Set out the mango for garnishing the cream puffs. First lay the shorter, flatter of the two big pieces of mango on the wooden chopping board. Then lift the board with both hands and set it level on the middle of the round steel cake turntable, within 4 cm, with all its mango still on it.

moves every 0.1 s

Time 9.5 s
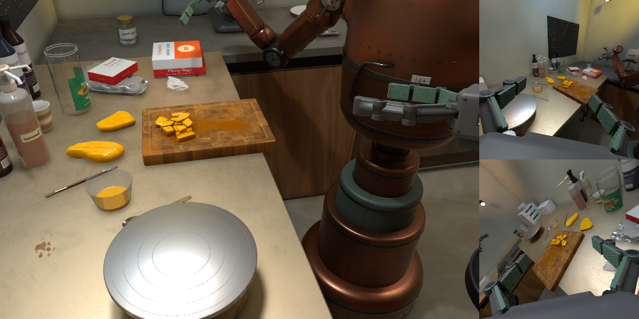C536 R466592561466537413421539547138e535640615 L548569388421516558561523576138e658606400

L500500500500500500460
R499501498500501499500 L498501501499500500460
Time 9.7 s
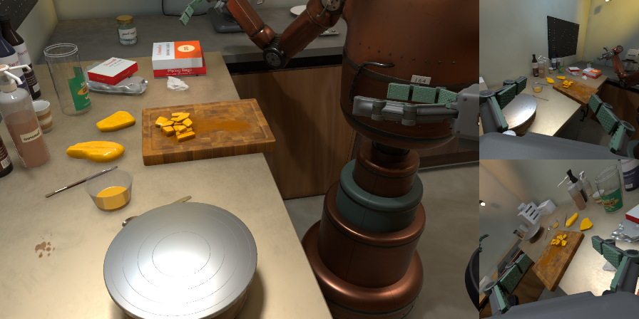C536 R466592561466537413421539547138e535640615 L548569388421516558561523576135e657606400

R496502495501504498500 L496504504497500500460
R491505489502508496500 L491508507495500500460
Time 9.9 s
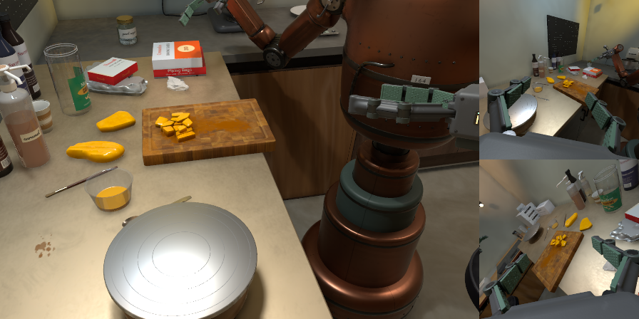C536 R466592560465537414422539549138e535641615 L548570388421517558561524576125e657606400

R486508484504512494500 L487512510493499500460
R482511480504515493500 L483516513491499500460
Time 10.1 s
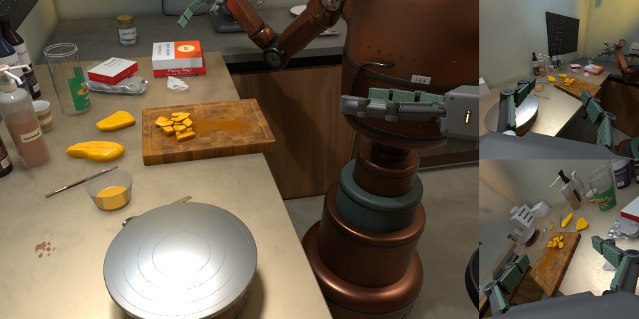C536 R464593558461540417426541554138e535640615 L546572390420519557561527575107e657607401

R479512476505517491500 L480519516488499499460
R477513474505519490500e487493499 L476523518486499499460
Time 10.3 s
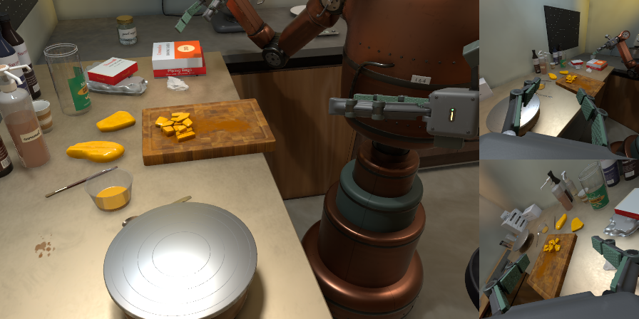C536 R459596552454546424437543564138e534640615 L541576393420524555560533573084e656608401

R476513473506520490500e481490498 L473525521484499499460
R475514473506520490500e477489497 L471527522484499500460
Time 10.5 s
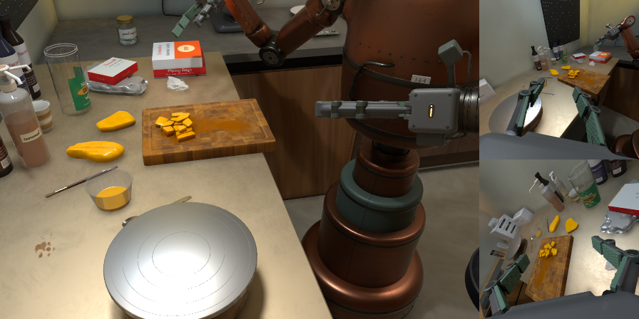C536 R455599548449552431448544573138e531638615 L536580397420530552560539570066e654609402

R475514473506520490500e472485496 L470527522483499500460
R476514473506520490500 L470527522483499500460
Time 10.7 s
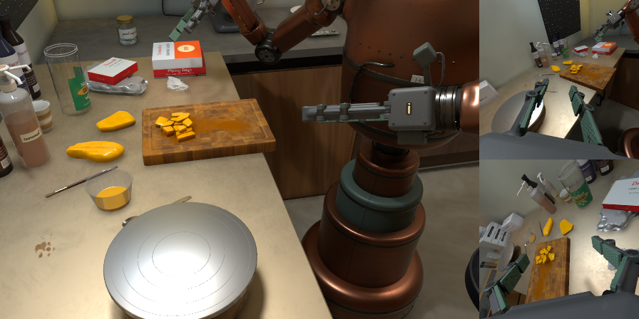C536 R451601543445557440459545580138e527635614 L531585400420535548560546566048e652610403

R476514473506520490500 L470527523483499499460
R476514474506520490500 L470527523483498499460
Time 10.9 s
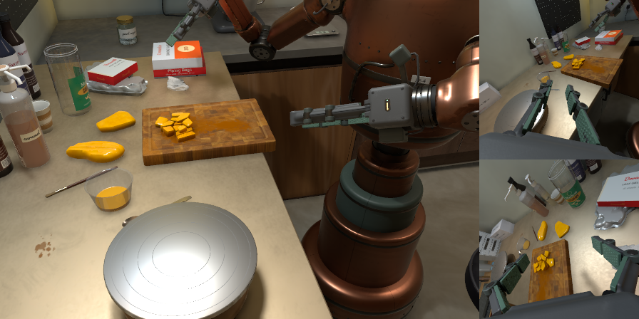C536 R446604538442563449472544586138e521632613 L526590404420540544560552561030e650611404

R477514473506520490500 L471527523483498499466
R477514473506520490500e458469485 L471527523483499500500
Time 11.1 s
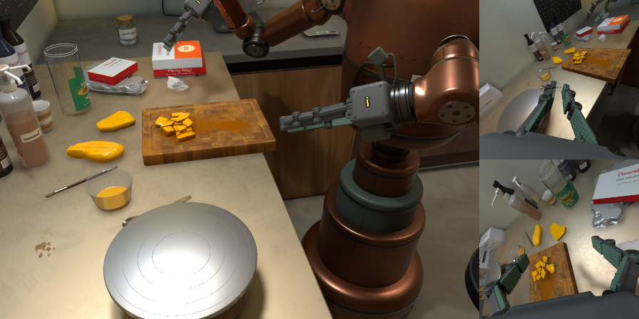C536 R442606534440568458485542590138e514628611 L521594408419545539559558556012e648612405

R477513473506520490500e458457490 L470527522483499500500
R476513473506520490500e458446495 L470527522483499500500
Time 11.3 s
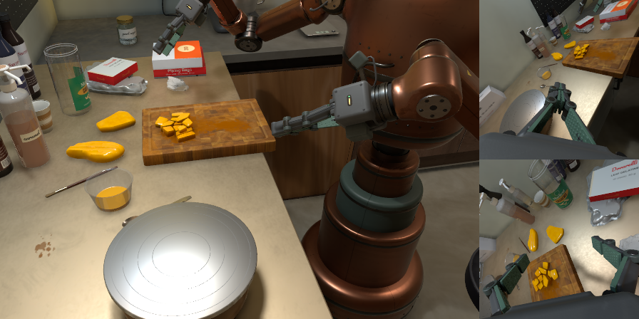C536 R438609529440573468499539592138e507622608 L515599412419548534559563550000e645613406

R477513473506520490500e458437493 L470526522483498500500
R477514473505520490500e459434487 L471527523483498500500
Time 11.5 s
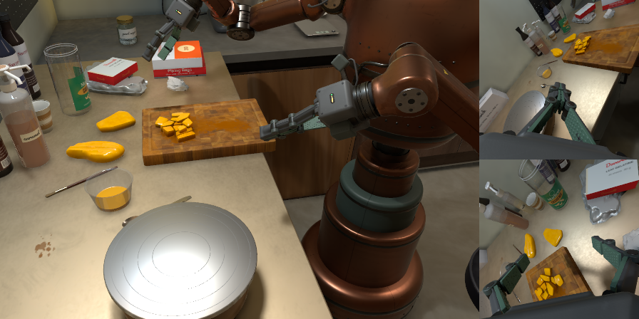C536 R434611524441578478512535593138e499611607 L510604416419552528559568544000e642614408

R477514474505520490500e461437476 L470527522483499499500
R477514474505520489500e464445467 L470527522483499499500
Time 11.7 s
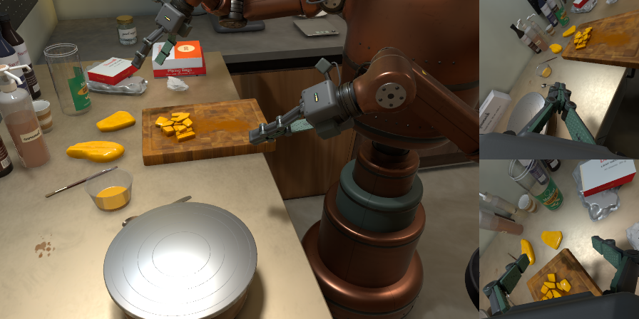C536 R430614519444582488526531592138e492600604 L505609420419555522559572537000e638615410

R477514474505520489500e467452458 L470526522483499500500
R477514474505519489500e471461452 L471527522484499500500
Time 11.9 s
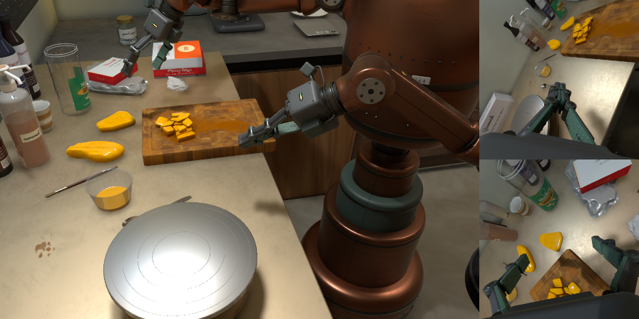C536 R426617515449586498539526589138e486591597 L500613423419557516559575530000e634616412

R477513474505519490500e474470445 L472525521484499500500
R477513473505519490500e478480441 L475523519485498500500
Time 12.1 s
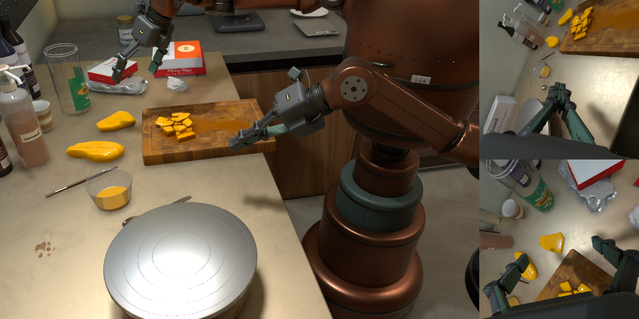C536 R423618512453588505547521585138e481585588 L496617426420558512559577525000e630616415

R478514472505519490500e481486436 L477521518486498500500
R479515472505519490500e485489434 L481517515489499500500
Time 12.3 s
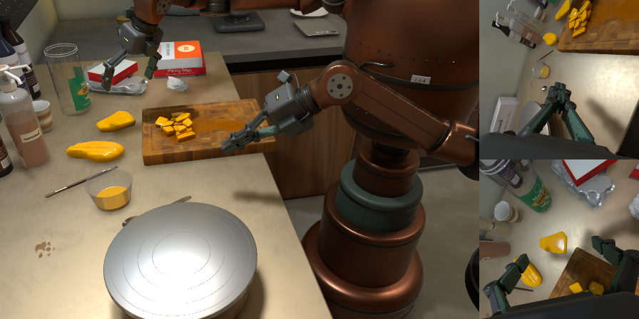C536 R417621506461591515561513578138e478583577 L491621430420559505559579518000e627617417

R480515474505519490500e489490434 L485514511491499500500
R481518478504518491500e493492438 L490509508494500500500
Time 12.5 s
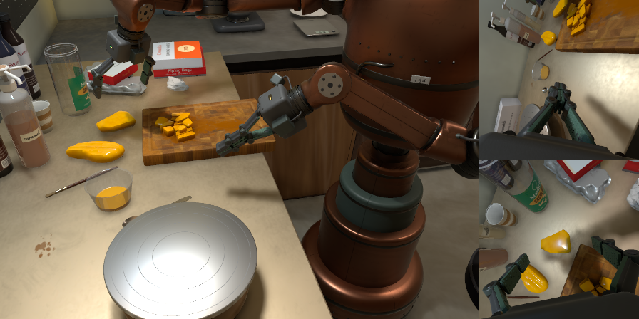C536 R415624503467592521568508572138e476581565 L489623432420560502559579515000e624618419

R483521482504516492500e497494443 L493507506496500500500
R485527488503511495500e500500458 L496503503
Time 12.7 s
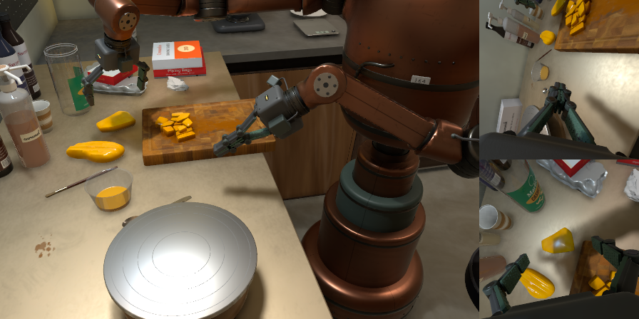C536 R411628499476593528578501563138e475579555 L487625433420560500559580512000e622618421

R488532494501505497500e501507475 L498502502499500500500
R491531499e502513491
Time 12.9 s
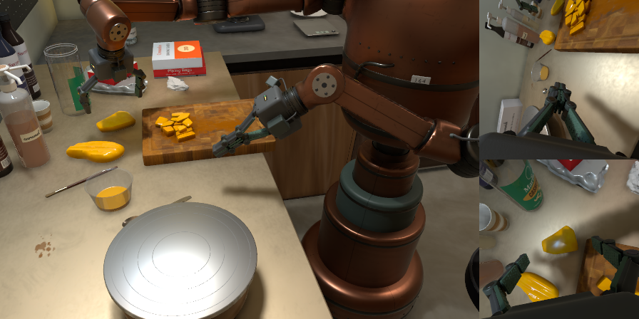C536 R408633499479593529579499561138e475580549 L487625433420560500559580512000e622618421

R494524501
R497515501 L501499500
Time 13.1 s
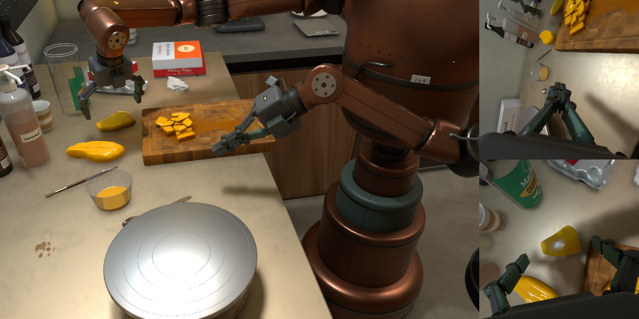C536 R407638499479593529579499561138e475582548 L486625433420560500559580512000e622618421

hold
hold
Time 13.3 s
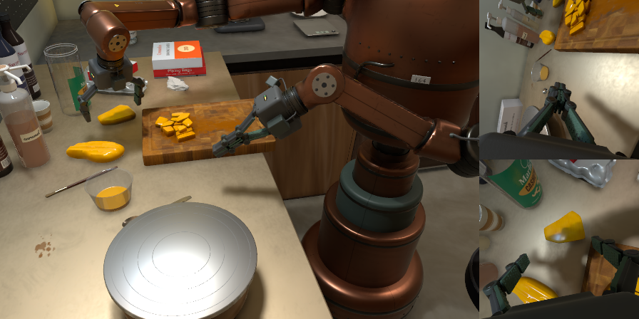C536 R407639499478593528579500561138e475583548 L487625433420560500559580512000e622618421

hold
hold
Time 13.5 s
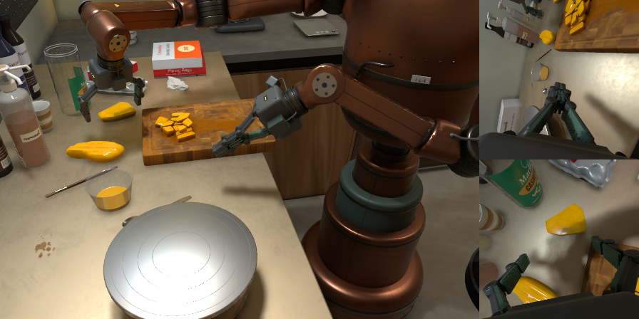C536 R407639499478593528579500561138e475583548 L487625433420560500559580512000e622618421

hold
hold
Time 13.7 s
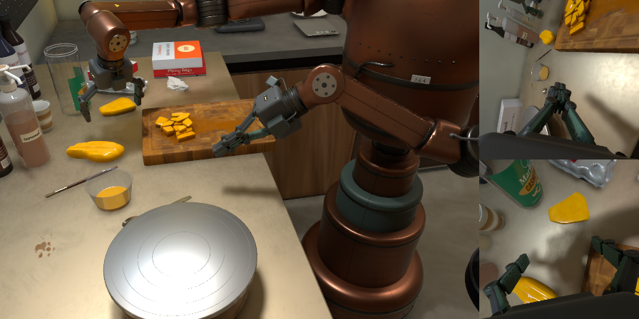C536 R407639499478593528579500561138e475583548 L487625433420560500559580512000e622618421

R501499500
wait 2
R500499509501501501482
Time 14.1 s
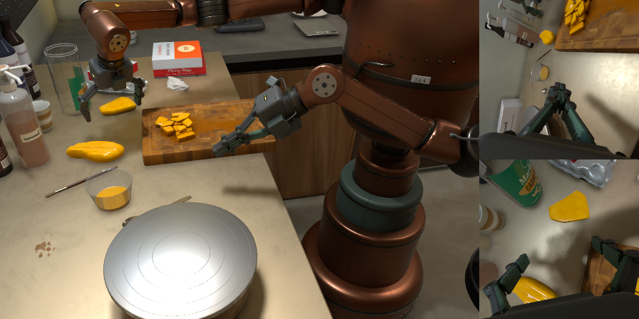C536 R407639499478593528579500561138e475583549 L487625433420560500559580512000e622618421

R499500518
R497500533502502501500
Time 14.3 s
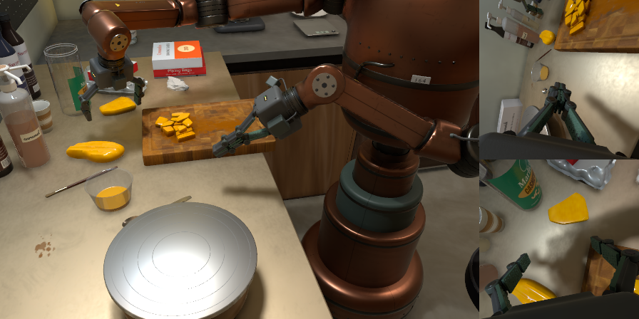C536 R407639500478593529579500561136e475583551 L487625433420560500559580512000e622618421

R495501542502503501500
R493503550502504502500
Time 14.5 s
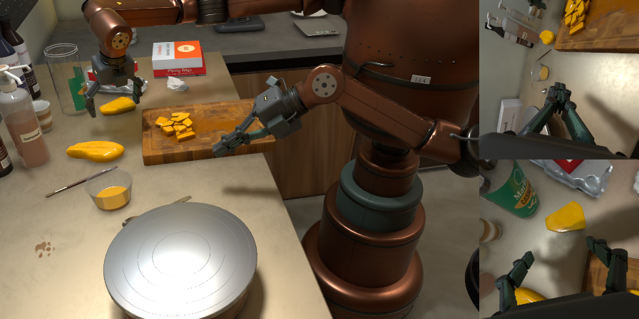C536 R406639508478593531580500560120e475583556 L487625433420560500559580512000e622618421

R493506549502504502500
R494513537
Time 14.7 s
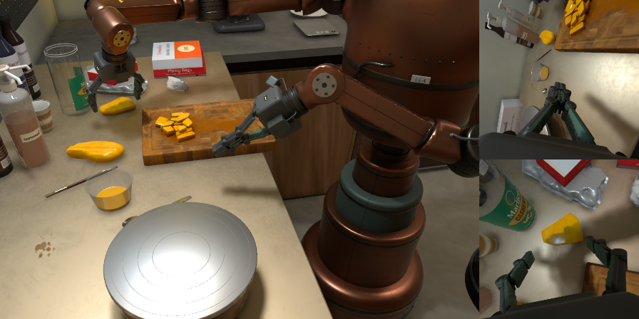C536 R405640514477592532581500558120e476582563 L487625433420560500559580512000e622618421

R495519522
R497522510501500500500
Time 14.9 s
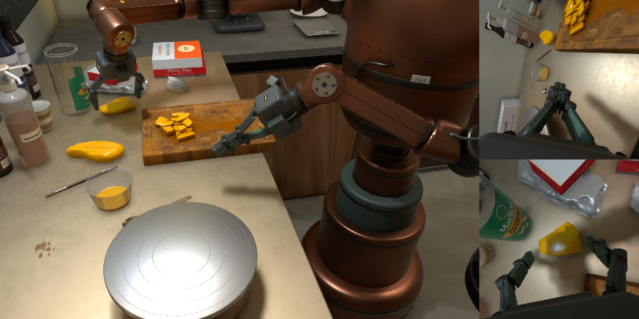C536 R404643522477592533582500557120e476583566 L487625433420560500559580512000e622618421

R498520505
hold
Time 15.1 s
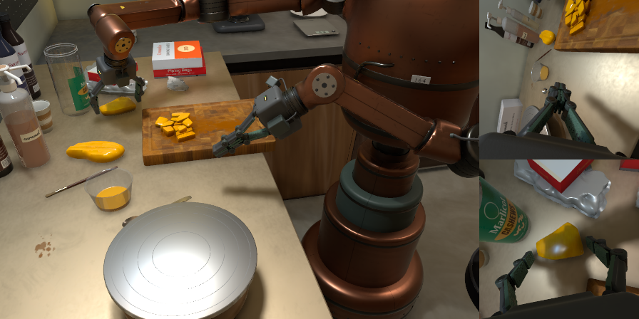C536 R403647522477591533582500557120e476585566 L487625433420560500559580512000e622618421

R500505502
hold
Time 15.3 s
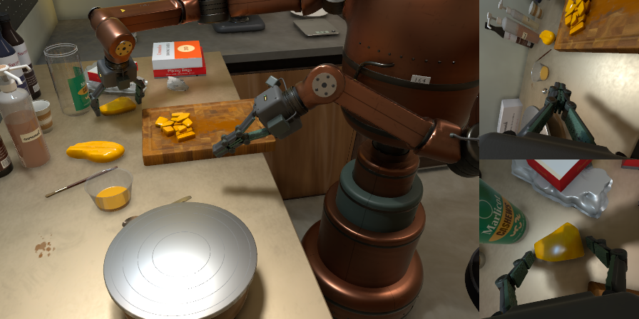C536 R403648523477591534582500557120e476585566 L487625433420560500559580512000e622618421

hold
hold
hold
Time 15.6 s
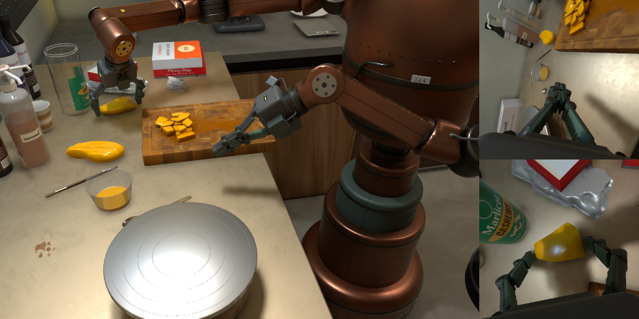C536 R403648523477591533582500557120e476585566 L487625433420560500559580512000e622618421

R501499500500500500476
hold
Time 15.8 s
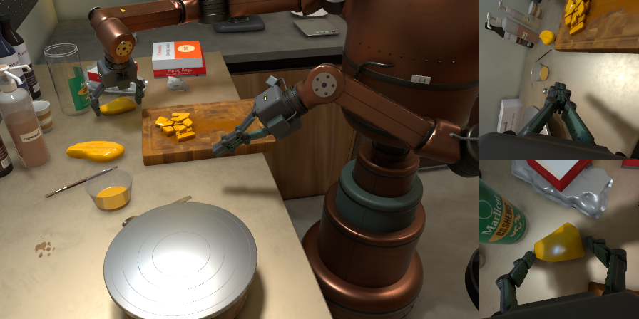C536 R403648523477591533582500557117e476585566 L487625433420560500559580512000e622618421

hold
R500500500
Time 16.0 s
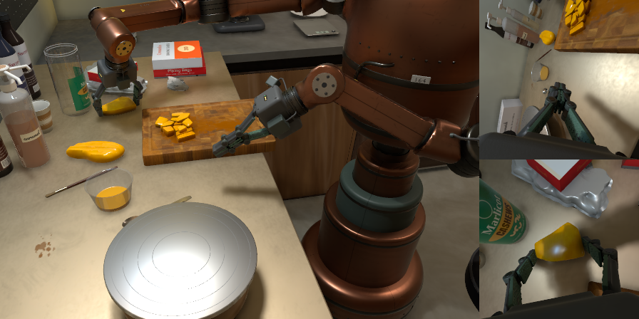C536 R403648523477591533582500557103e476585566 L487625433420560500559580512000e622618421

hold
hold
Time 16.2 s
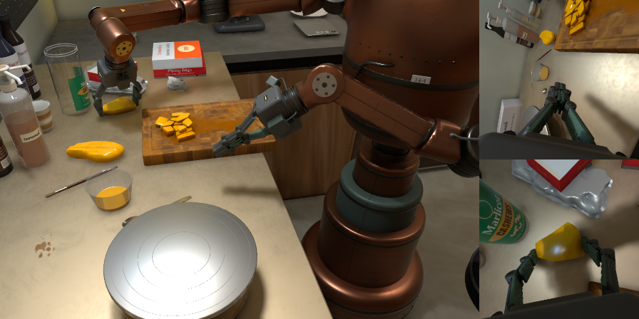C536 R403648523477591533582500557100e476585566 L487625433420560500559580512000e622618421

R500499500
R500494500
